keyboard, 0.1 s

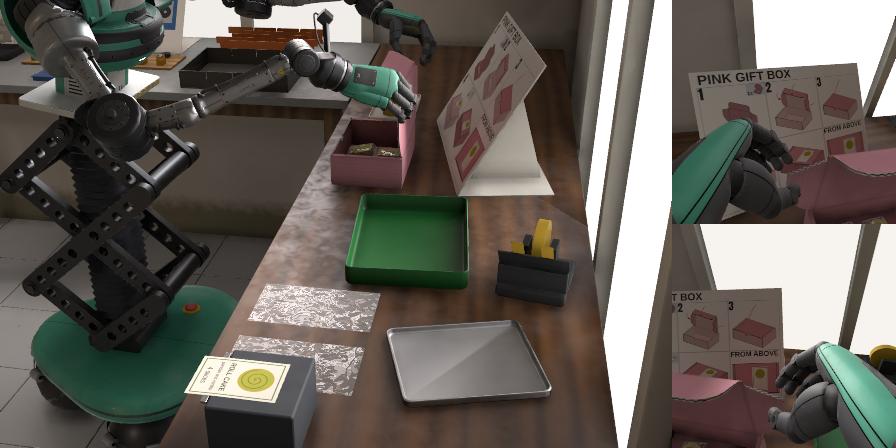R 97 526 1497, 34 75 57, 93 -17 -33, 23, tips 15 28 124, 21 66 125, 4 66 125, -13 67 122, -27 69 110. L 159 529 1796, 8 75 -66, -98 17 7, 23, tips 15 -28 124, 21 -66 125, 4 -66 125, -12 -67 121, -28 -69 109. Base. Camera 1481, -1 46 89, 100 2 0

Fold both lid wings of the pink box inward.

R> d3 f7 w5 L> d1 f7 s6 x1
